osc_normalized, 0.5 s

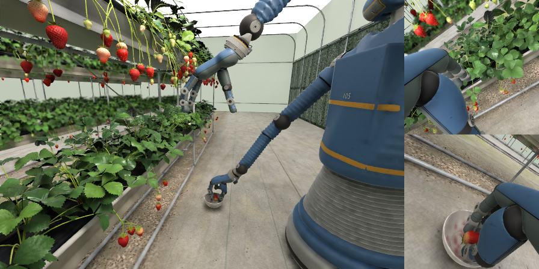R 730 -316 73, 10 -1 -99, 95 -29 10, 24, tips 27 49 198, 42 100 200, 11 99 199, -18 68 92. L 721 181 798, 0 0 -100, -100 0 0, 154, tips 26 17 196, 37 -167 198, 7 -168 200, -22 -169 194. Camera 616 931 866, 17 -96 -23, -98 -18 1

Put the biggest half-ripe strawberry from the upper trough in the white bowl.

[0.004, 0.003, 0.001, 0.000, 0.000, 0.000, 0.64, -0.003, -0.046, 0.008, 0.007, 0.035, 0.007, 0.000, 0.023, 0.006, 0.000, 0.000, 0.000, 0.000, 0.000, 0.000, 0.000, 0.000, 0.000, -1.00, 0.000, 0.000, 0.000, 0.000, 0.000, 0.000, 0.000, 0.000, 0.000, 0.000, 0.000, 0.000]
